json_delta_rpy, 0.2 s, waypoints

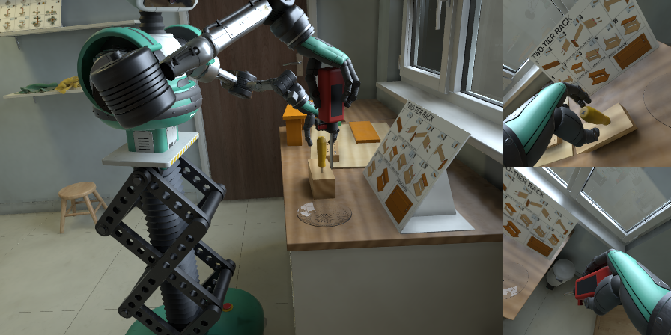R 476 -198 1127, 0 1 -100, 100 8 0, 33, tips -3 20 122, 20 65 124, 6 72 125, -12 78 122, -27 68 109. L 456 170 921, 0 2 -100, -99 -11 0, 50, tips 15 -16 124, 24 -81 126, 6 -81 125, -10 -40 66, -21 -39 59. Base. Camera 446 -992 1291, -17 92 -36, 98 15 -9

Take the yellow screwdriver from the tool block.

{"right": {"position": {"x": 0.4, "y": 0.6, "z": 0.9}, "rotation": {"roll": -0.3, "pitch": -0.1, "yaw": 0.5}, "grip": 0.19, "thumb": {"thumb_x": 16.1, "thumb_y": 49.2, "thumb_z": -20.2}, "index": {"index_x": -0.8, "index_y": -22.6, "index_z": -10.0}, "middle": {"middle_x": -0.2, "middle_y": -15.0, "middle_z": -5.0}, "ring": {"ring_x": 1.0, "ring_y": -8.2, "ring_z": -1.1}, "little": {"little_x": 0.1, "little_y": 0.4, "little_z": 0.0}}, "left": {"position": {"x": -0.2, "y": 0.4, "z": -13.7}, "grip": 0.57, "thumb": {"thumb_x": 0.0, "thumb_y": 3.7, "thumb_z": -0.1}, "index": {"index_x": 0.0, "index_y": -0.7, "index_z": 0.0}, "middle": {"middle_x": 0.0, "middle_y": -0.5, "middle_z": 0.0}, "ring": {"ring_x": -0.1, "ring_y": -0.3, "ring_z": 0.4}, "little": {"little_x": 0.7, "little_y": 0.0, "little_z": 0.6}}, "base": {"forward": 0.0, "left": -0.5, "turn_left": 0.0}}
